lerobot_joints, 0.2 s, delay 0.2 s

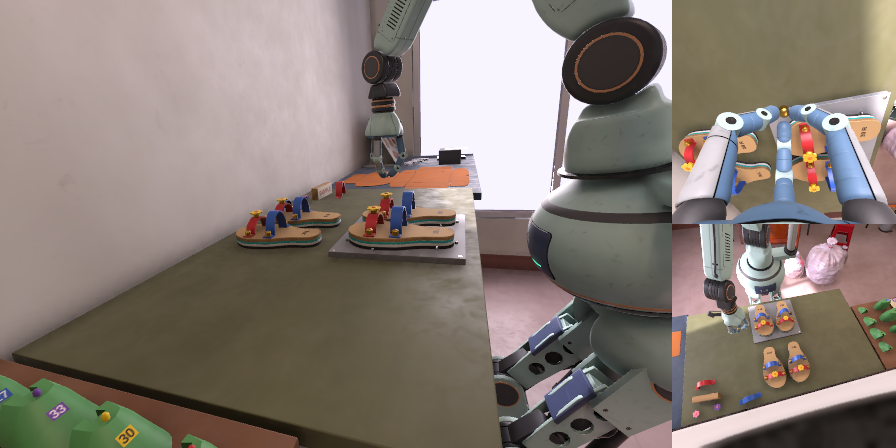R joints 25 20 116 6 36 -167, 377 -187 112, 1 -1 -100, -74 68 -1, 12, tips 0 -15 146, 13 8 147, -10 6 146. Torso joints 260. Base. Camera 199 699 254, 33 -90 -29, -94 -32 -8
{"j1.pos": 25.3, "j2.pos": 19.7, "j3.pos": 115.7, "j4.pos": 5.7, "j5.pos": 36.1, "j6.pos": -167.1, "grip.pos": 8, "thumb_x.pos": 0.0, "thumb_y.pos": -14.5, "thumb_z.pos": 146.2, "index_x.pos": 12.7, "index_y.pos": 7.7, "index_z.pos": 146.8, "middle_x.pos": -10.3, "middle_y.pos": 6.2, "middle_z.pos": 145.7, "t1.pos": 259.8, "forward.pos": 0.0, "left.pos": 0.0, "turn_left.pos": 0.0}

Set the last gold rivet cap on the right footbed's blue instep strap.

{"j1.pos": 13.5, "j2.pos": 11.0, "j3.pos": 129.8, "j4.pos": 3.8, "j5.pos": 30.9, "j6.pos": -161.2, "grip.pos": 0, "thumb_x.pos": 0.0, "thumb_y.pos": -12.0, "thumb_z.pos": 145.2, "index_x.pos": 10.3, "index_y.pos": 5.2, "index_z.pos": 145.4, "middle_x.pos": -9.2, "middle_y.pos": 5.0, "middle_z.pos": 144.6, "t1.pos": 259.8, "forward.pos": 0.0, "left.pos": 0.0, "turn_left.pos": 0.0}
